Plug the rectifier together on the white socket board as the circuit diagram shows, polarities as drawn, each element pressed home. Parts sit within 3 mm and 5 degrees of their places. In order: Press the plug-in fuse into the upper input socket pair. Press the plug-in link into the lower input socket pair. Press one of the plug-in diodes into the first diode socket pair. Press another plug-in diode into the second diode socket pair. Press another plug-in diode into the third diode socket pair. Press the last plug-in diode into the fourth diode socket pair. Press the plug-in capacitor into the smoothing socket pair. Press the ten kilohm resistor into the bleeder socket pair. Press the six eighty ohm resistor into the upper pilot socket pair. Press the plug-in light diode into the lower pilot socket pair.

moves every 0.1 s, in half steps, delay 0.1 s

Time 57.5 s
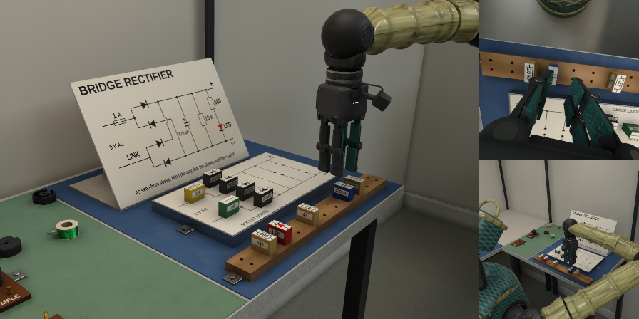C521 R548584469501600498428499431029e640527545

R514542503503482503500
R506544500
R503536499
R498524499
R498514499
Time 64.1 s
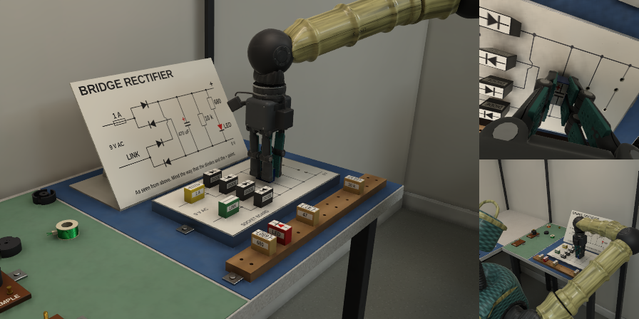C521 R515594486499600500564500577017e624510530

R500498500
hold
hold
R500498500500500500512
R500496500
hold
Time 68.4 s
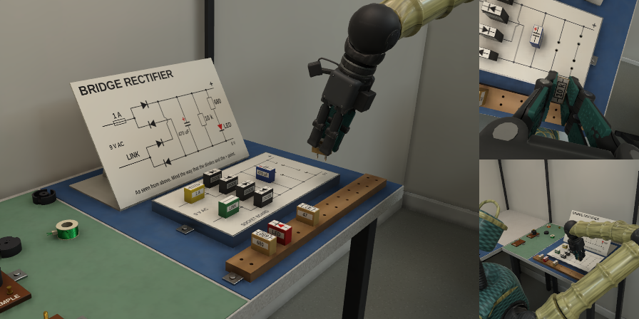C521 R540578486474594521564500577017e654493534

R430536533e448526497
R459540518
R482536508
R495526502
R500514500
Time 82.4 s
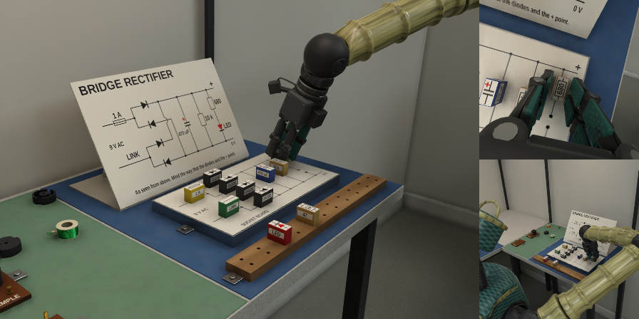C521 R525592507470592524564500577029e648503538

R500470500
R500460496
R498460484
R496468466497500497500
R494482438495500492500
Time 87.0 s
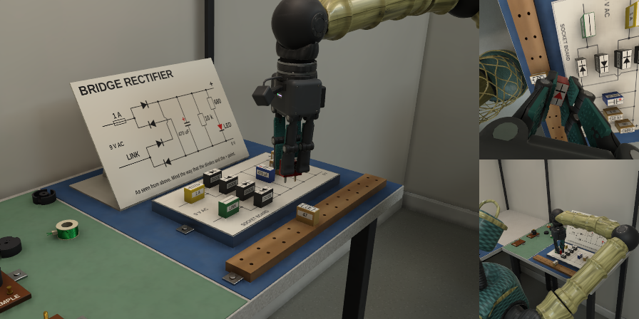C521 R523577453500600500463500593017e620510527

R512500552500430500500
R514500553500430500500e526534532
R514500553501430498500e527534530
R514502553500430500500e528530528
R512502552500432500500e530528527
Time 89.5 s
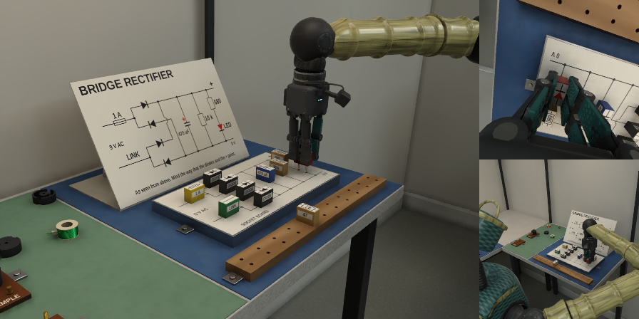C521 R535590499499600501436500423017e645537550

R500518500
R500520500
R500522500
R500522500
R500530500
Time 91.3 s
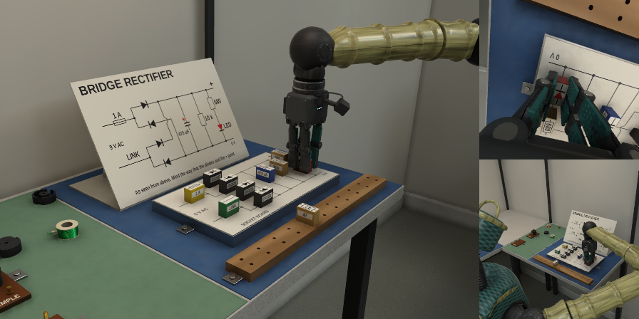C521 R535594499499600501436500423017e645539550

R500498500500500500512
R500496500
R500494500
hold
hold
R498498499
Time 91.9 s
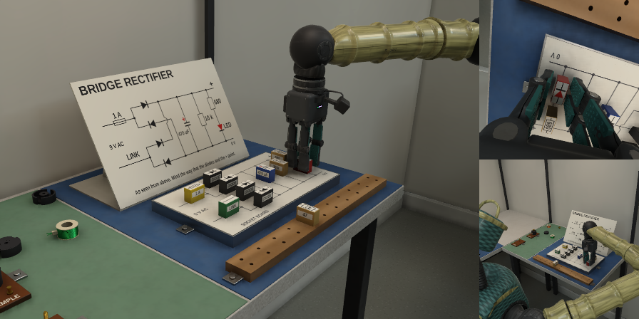C521 R535593499499600501436500423029e645538550

R500494500
R501488498
R501478498
R501460498
R506444496501500503500
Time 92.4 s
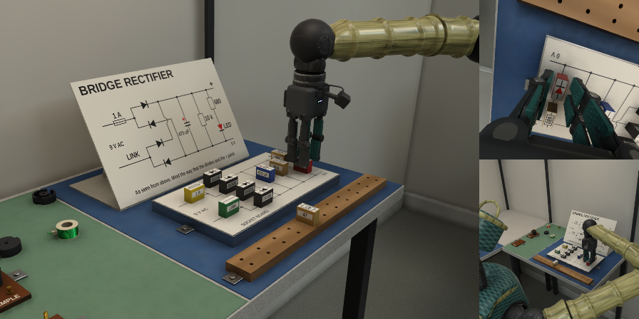C521 R535589499499600501436500423029e645537550

R517432489504500506500
R531426480508500507500
R548424469512500513500e542466503
R563426460515500517500
R570434458515500517500
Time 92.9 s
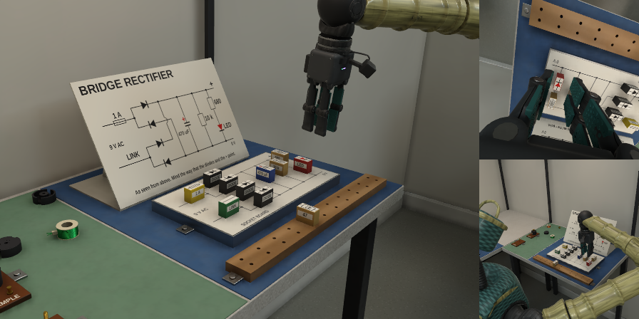C521 R544570494490599508436500423029e652528549

R568446457515500517500
R564464460513500516500
R553478467512500513500
R536490478507500509500e523494502
R518498486505500504500
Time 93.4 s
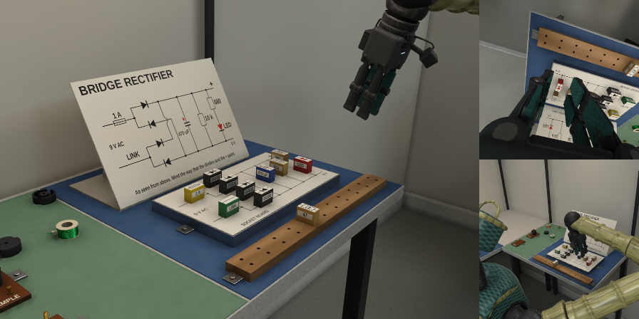C521 R561559484475594521436500423029e666518550

R507502494502500501500
hold
R500500500
hold
hold
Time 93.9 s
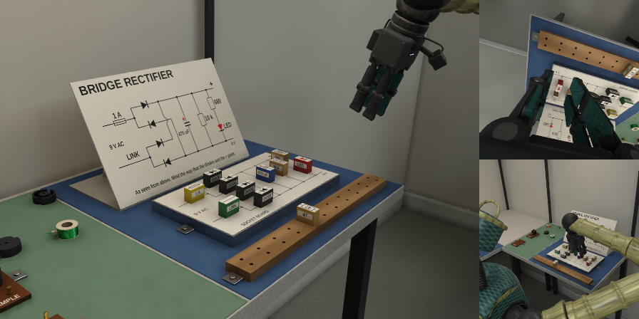C521 R563559483473594522436500423029e667518550

hold
hold
hold
hold
hold
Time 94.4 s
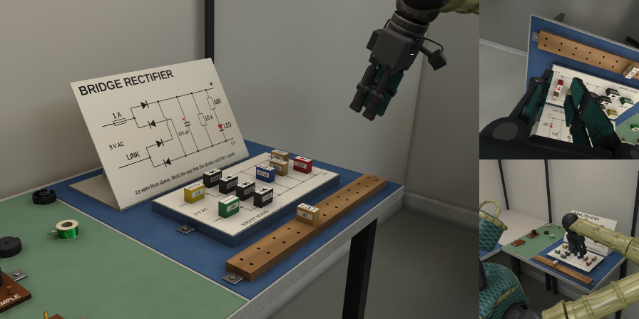C521 R562559483474594522436500423029e667518550

done
